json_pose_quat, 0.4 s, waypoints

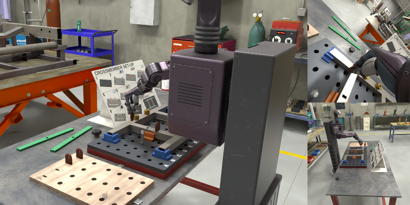R 472 -260 133, 1 -1 -100, 100 2 1, 1, tips 11 31 105, 20 43 106, 5 46 105, -9 36 47, -18 35 42. Base. Camera -290 788 588, 51 -81 -31, -84 -54 3
{"arm": {"position": [0.472, -0.260, 0.133], "rotation": [0.005, 0.699, 0.715, 0.000], "gripper": 0.001, "thumb": [0.011, 0.031, 0.105], "index": [0.020, 0.043, 0.106], "middle": [0.005, 0.046, 0.105], "ring": [-0.009, 0.036, 0.047], "little": [-0.018, 0.035, 0.042]}, "base": [0.000, 0.000, 0.000]}

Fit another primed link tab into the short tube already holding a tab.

{"arm": {"position": [0.414, -0.291, 0.118], "rotation": [0.003, 0.767, 0.642, -0.006], "gripper": 0.000, "thumb": [0.016, 0.048, 0.099], "index": [0.019, 0.038, 0.103], "middle": [0.004, 0.041, 0.103]}}
